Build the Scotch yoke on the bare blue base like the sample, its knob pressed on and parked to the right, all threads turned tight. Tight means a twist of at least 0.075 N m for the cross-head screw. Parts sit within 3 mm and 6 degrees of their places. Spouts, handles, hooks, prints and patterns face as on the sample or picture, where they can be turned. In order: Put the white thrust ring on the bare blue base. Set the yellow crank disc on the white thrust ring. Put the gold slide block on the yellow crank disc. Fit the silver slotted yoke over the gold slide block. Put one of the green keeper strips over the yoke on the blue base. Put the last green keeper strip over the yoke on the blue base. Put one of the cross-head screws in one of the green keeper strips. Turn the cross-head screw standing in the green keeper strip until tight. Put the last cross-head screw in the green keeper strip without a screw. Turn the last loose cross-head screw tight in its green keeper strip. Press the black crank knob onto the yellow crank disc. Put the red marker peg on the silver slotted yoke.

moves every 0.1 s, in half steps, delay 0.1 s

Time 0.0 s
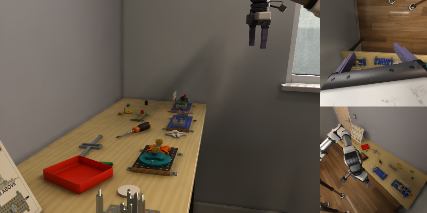C513 R596508555506600507508506400110e554455469

hold
R494504492500494500500
R485510478500484497500
R470518457500468494500
R455528437500454492500
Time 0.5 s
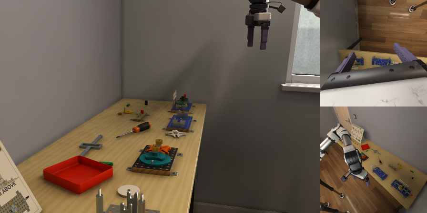C513 R594510552507600507515506401110e553455467

R445534425500444492500
R439536419501440490500
R439536416501438490500
R438538415503436491500
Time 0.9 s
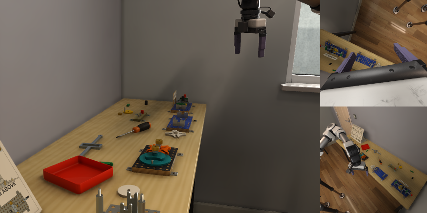C513 R582517537510599511554504416110e553459445

R436538416501436493500
R436536416503438494500
R436538416506438494500
R436538416507436496500
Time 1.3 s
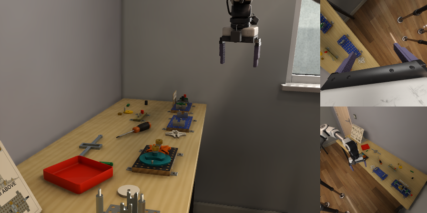C513 R569525519509598518586502449110e561463421

R435538418508436497500
R435536418507438498500
R434536416507438498500
R432536415507436501500
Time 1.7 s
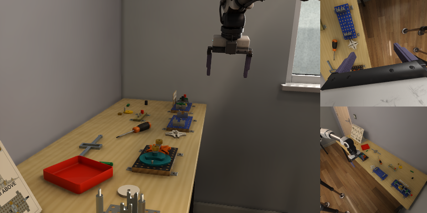C513 R555533502501597526600501493110e574468400

R432536415509436503500
R432536415507438504500
R432536415507438504500
R434538413507436504500
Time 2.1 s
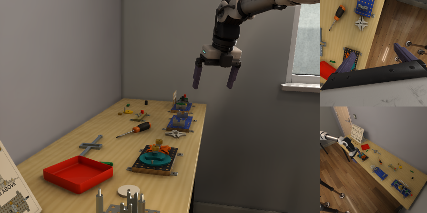C513 R541540484487595529593501538110e587471388

R432538412506436506500
R432536412506438506500
R432536412506438508500
R435536409504436510500
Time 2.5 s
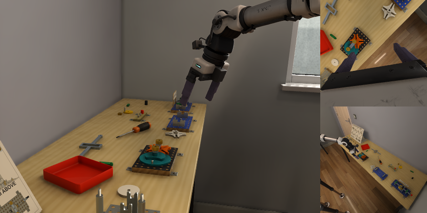C513 R526548466472593524566500575110e596475382

R433536408503436508500
R433534408503436508500
R433536408502436510500
R435536409500436508500
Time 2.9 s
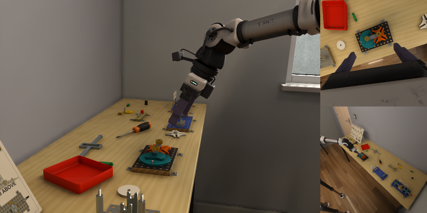C513 R512556447458590510525501597110e600481379

R438534412500438508500
R442532416500442508500
R451526430500452508500
R465518450499466507500
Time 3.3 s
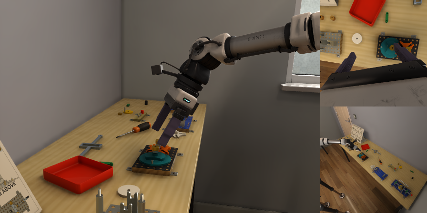C513 R499563429453588491482500598110e598489380

R481510473499480504500
R493504490
hold
hold
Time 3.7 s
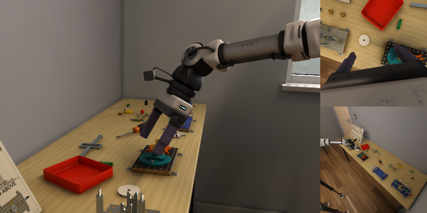C513 R496565424452587485469500595110e596493382

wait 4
R493510490500500500465
R481522479
R468538464
R460548453
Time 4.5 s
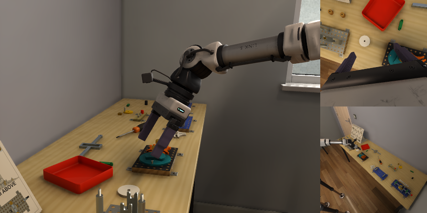C513 R494567422452587485470500595105e596494382

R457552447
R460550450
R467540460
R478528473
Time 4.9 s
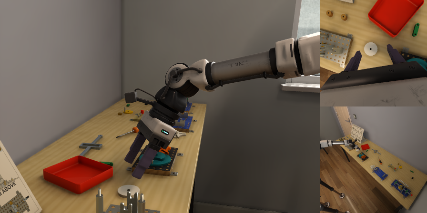C513 R485577411452587485470500595075e592500385

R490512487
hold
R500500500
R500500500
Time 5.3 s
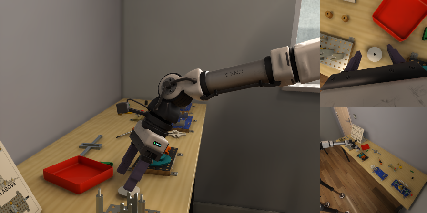C513 R482581408452587485470500595075e591502386

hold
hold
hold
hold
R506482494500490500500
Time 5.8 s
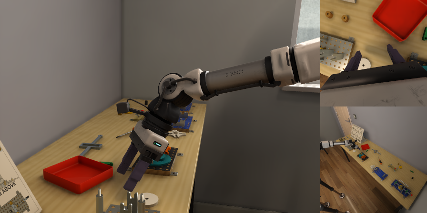C513 R482581408452586485470500595075e591502386

R513464490500478500500
R522448480500460500500
R531446474500446500500
R535458470500438500500
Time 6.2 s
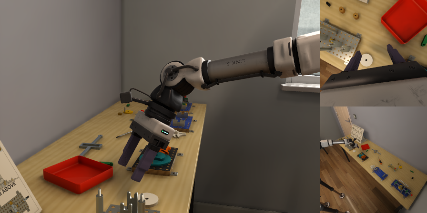C513 R486573405456587475451500587075e592499385

R538480473500438500500
R534504477499446499500
R527520481499456499500
R517520488500474500500
